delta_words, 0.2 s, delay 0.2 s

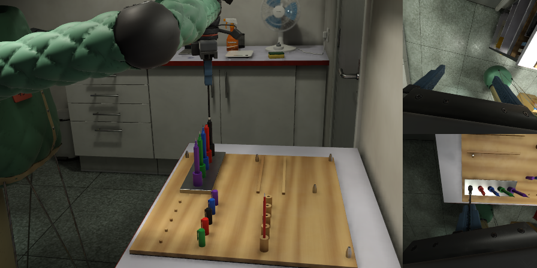R 9 296 1294, 0 100 1, 8 1 -100, 4. L 18 235 1812, 0 100 0, -18 0 -98, 110. Base. Camera 555, -1 34 94, 100 4 0

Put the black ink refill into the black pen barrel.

R down 19 close 4 L right 0 tipaway 0 B500500500
